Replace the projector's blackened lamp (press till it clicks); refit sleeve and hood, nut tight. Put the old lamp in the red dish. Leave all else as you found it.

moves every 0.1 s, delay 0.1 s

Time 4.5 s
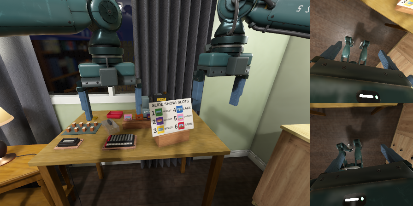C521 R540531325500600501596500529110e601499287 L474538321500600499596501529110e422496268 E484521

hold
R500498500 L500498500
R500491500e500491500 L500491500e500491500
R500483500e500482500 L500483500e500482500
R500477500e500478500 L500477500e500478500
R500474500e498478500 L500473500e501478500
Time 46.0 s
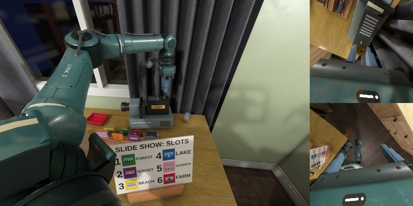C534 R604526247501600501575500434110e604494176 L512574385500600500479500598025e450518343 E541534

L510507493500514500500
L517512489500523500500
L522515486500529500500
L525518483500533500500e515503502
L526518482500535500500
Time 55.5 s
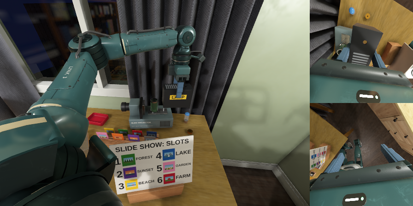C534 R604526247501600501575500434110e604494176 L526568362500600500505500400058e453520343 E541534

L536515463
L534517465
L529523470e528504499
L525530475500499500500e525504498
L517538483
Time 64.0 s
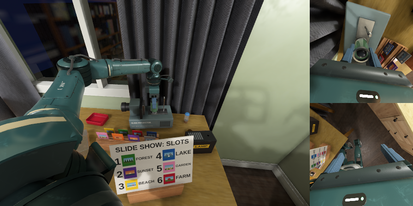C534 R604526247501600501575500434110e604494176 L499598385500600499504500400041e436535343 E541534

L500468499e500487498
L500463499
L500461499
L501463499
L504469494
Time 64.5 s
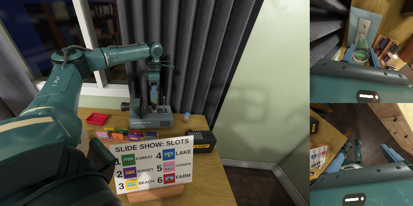C534 R604526247500600501575500434110e604494176 L499579385500600500504500400041e436529342 E541534

L509476487
L514489480
L518501475e502495499
L524510468e504497500
L528514462e508499502
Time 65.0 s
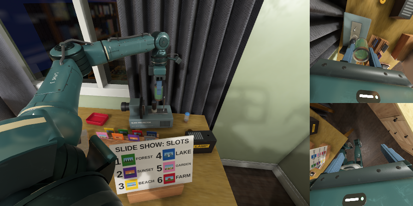C534 R604526247501600501575500434110e604494176 L506572375499600500504500400041e438525342 E541534

L530517459500501499500e511500503
L529518460e515500504
L525523464e516502504
L522530470e517506505
L515539480e514510505
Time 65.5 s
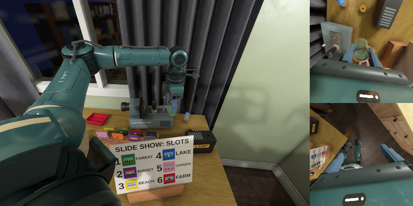C534 R604526247501600501575500434110e604494176 L520583354500600500503500400041e445525344 E541534

L509544488500500500500e512514505
L504548495e508516504
L501547499e505515503
L500537501
L500525501
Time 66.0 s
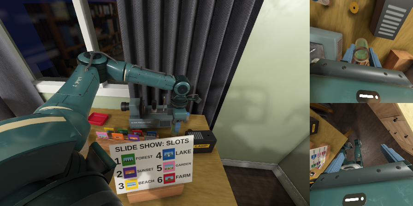C534 R604525247500600501575500434110e604494176 L524607349500600500503500400041e451532346 E541534

L500512500
hold
hold
hold
L500500500
L500505500
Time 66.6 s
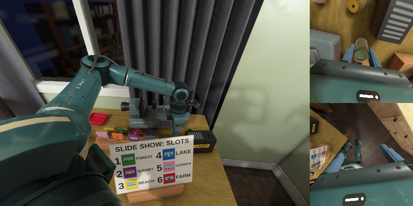C534 R604525247501600501575500434110e604494176 L524611350500600500503500400041e452534347 E541534

L500512500
L500516500
L500515501
L500509501500500500521
L500504500
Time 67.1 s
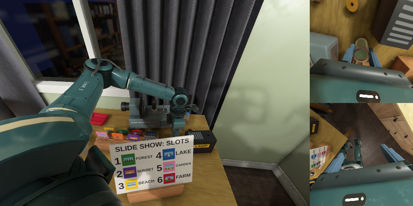C534 R604525247501600501575500434110e604494176 L524617350500600500503500400041e453537347 E541534

hold
hold
hold
hold
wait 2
L500490500
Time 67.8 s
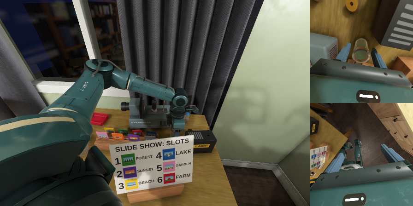C534 R604525247501600501575500434110e604494176 L524618350500600500503500400062e453537347 E541534

L500480500
L499471500
L499465500e495486498
L497460503e492484497
L494458508e490484496
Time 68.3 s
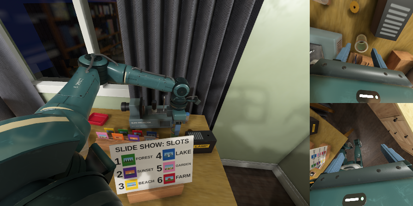C534 R604526247501600501576500434110e604494176 L524605350500600500503500400062e450534346 E541534

L489462515e485486495
L484466522500500500486
L478473530
L475478535
L473481537
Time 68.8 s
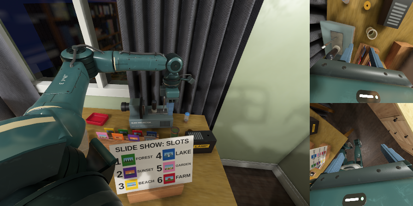C534 R604526247500600501575500434110e604494176 L517587360500600500503500400048e443528344 E541534

L472482538
L474484536
L478487531e496496498
L482495525
L486503520
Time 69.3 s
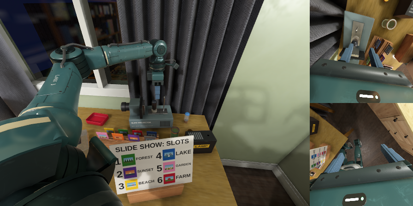C534 R604526247501600501575500434110e604494176 L502578380500600500503500400048e437527342 E541534

L491511512
L496515506
L499511502
hold
hold
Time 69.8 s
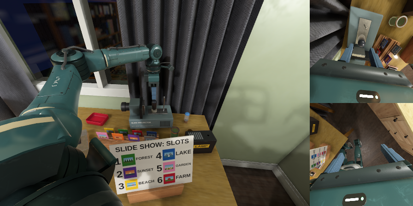C534 R604526247501600501575500434110e604494176 L499583385500600500503500400048e436529342 E541534

L501510499
L501520500
L500529500
L499532500
L499528500
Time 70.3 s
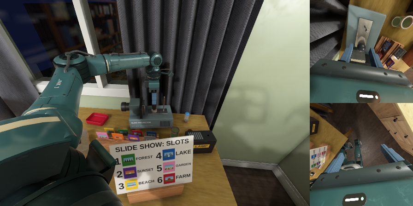C534 R604526247501600501575500434110e604494176 L499592385500600500503500400048e436532343 E541534

L500521500e502502501
L500512500e502500501
hold
hold
hold
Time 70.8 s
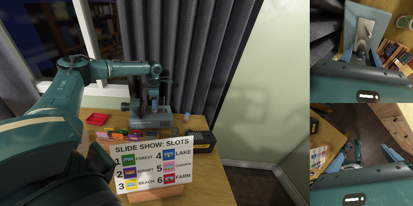C534 R604526247501600501575500434110e604494176 L499600385500600500503500400048e436534343 E541534

L500500500500500500469
hold
hold
hold
hold
hold
